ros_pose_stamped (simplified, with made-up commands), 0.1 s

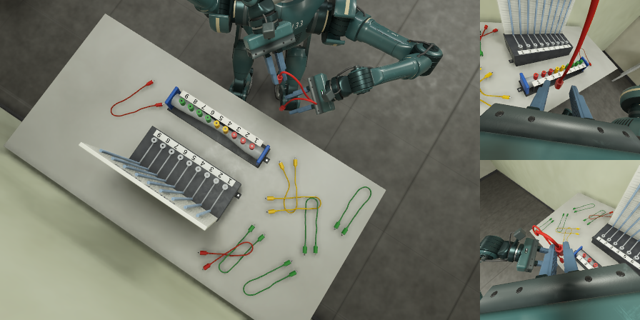R 418 2 464, 67 40 -62, 51 -86 -1, 13. L 424 64 291, 25 -80 -54, -91 -39 16, 38. Base. Camera 737 -56 1187, -13 -2 -99, -13 99 0
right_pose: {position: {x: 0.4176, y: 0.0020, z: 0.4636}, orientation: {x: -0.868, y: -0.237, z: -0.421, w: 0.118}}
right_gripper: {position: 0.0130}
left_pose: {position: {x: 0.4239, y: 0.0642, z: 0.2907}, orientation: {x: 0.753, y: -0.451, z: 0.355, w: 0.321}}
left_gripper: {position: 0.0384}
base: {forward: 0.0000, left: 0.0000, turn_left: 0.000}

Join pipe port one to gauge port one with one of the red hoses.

right_pose: {position: {x: 0.4175, y: 0.0019, z: 0.4637}, orientation: {x: -0.868, y: -0.237, z: -0.421, w: 0.118}}
right_gripper: {position: 0.0003}
left_pose: {position: {x: 0.4240, y: 0.0638, z: 0.2905}, orientation: {x: 0.754, y: -0.451, z: 0.355, w: 0.320}}
left_gripper: {position: 0.0341}
base: {forward: -0.0001, left: -0.0001, turn_left: 0.000}
